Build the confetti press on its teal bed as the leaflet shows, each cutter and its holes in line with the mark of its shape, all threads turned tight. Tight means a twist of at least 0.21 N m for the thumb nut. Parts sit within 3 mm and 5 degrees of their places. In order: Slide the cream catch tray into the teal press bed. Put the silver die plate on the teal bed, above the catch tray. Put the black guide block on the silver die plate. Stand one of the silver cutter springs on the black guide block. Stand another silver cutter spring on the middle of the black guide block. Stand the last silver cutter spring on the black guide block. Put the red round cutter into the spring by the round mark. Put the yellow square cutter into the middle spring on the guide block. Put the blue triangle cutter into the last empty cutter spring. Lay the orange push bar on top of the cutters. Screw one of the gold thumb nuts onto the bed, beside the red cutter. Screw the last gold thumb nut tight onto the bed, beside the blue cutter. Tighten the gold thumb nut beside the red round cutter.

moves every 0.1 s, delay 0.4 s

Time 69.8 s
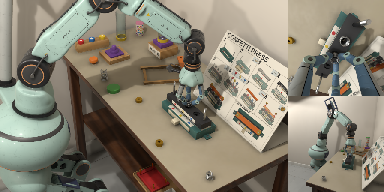C536 R541756592499600500586501552019t500481646i513508646m484509646e466652598

R499505499
R499504500
R500504500
R500504500
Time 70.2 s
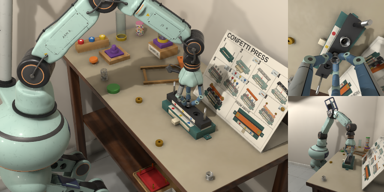C536 R541756591500600500586500552019t500481646i513508646m484509646e466652598

R500503500m509494495
hold
hold
Rt500504498i494497497m506497498
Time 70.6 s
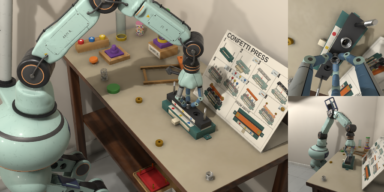C536 R541758591500600500586500552019t500481646i513508646m484509646e466652598

Rt500501500i500499500m501500500
R500500500t500498500i502501500m499501500
Rt500496500i503502500m497502500
Rt500491500i511506500m492505500
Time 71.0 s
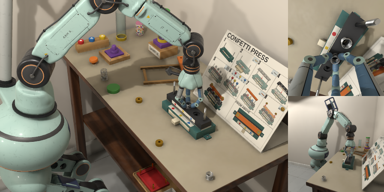C536 R541759591500600500586500552019t500481646i513508646m483509646e466652598

Rt500487500i515508500m488507500
Rt500491500i511507500m491505500
Ri506504500
Ri502501500
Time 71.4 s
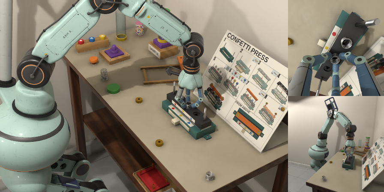C536 R541759591500600500586500552026t500477646i516509647m481510646e466652598

Rm500501500
hold
hold
R500498500
R500496500
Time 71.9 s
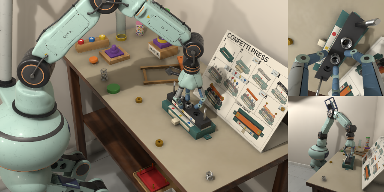C536 R541759591500600500586500552050t500467646i529516647m471517646e466652598

R500490500
R500481500
R500473494498500496500
R500470482493500489500
R499474471490500481500
R500487465491500475500
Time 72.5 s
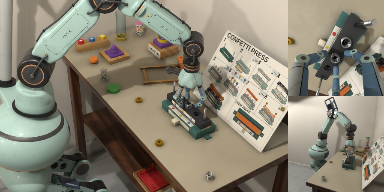C536 R541757591500600500586500552050t500467646i529516647m471517646e466652598

R501496463493500472500
R501502463493500473500
R502506460492500475500
R505509453492501481500
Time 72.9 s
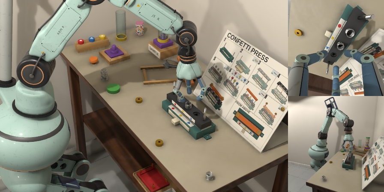C536 R541745584515598491585491552050t500467646i529516647m472517646e455643598

R507514444492502488500
R509518439493503497500
R510518441495503507500
R511516448499503517500
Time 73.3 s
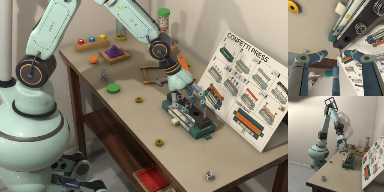C536 R543744567552583481576465555050t500467646i529516647m472517646e446637596

R510514456503503524500
R509512464505503526500
R508511469507503525500
R508512471510502523500
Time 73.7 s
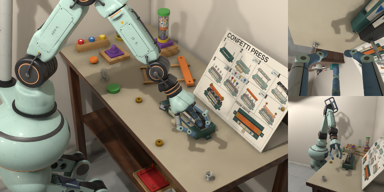C536 R546751543555578471576467556050t500467646i529516647m472517646e455643588

R507512472513501519500
R507511474516501513500
R506509477514500506500
R504508482508500503500
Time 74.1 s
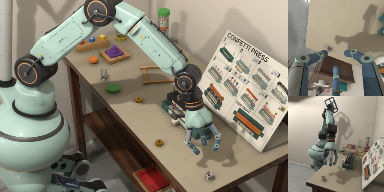C536 R549756528526593475585490551050t500467646i529516647m472517646e468656576

R503505488
R502502495501500500500
hold
R500500500
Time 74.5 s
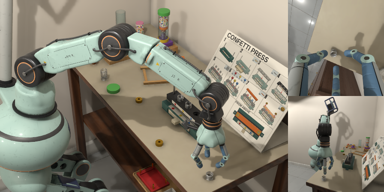C536 R551762515501600497587500549050t500467646i529516647m472517646e478677560

hold
hold
hold
R501499501
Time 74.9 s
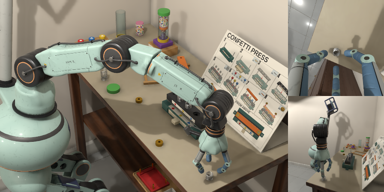C536 R552763512500600501587500549050t500467646i529516647m472517646e479683556

hold
hold
hold
R500510500t500504500i495498500m504498500
R501520499
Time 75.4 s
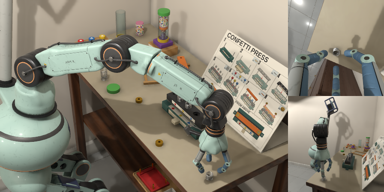C536 R552763513500600500587500549050t500467646i529516647m472517646e479683556

R501523500t500504500i495497500m504497500
R501519500t500504500i496497500m504497500
R500512500t500504500i496497500m504497500
R500506500t500504500i495497500m504498500
Rt500504500i495497500m504498500
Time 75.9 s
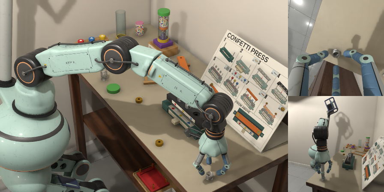C536 R552766513500600500587500549046t500469646i527515647m473516646e480685556

Rt500504500i495497500m504498500
Rt500504500i495497500m504498500
Rt500504500i495497500m504498500
Rt500504500i495497499m504498500
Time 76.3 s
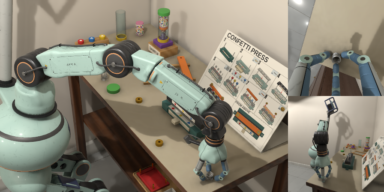C536 R552773512500600500587500549035t500474646i521512647m478513646e481688555

Rt500499500i498499499m501499500
Rt500503498i495497497m505497497
Rt500507497i491495495m509495495
Rt500509496i489494494m511494494
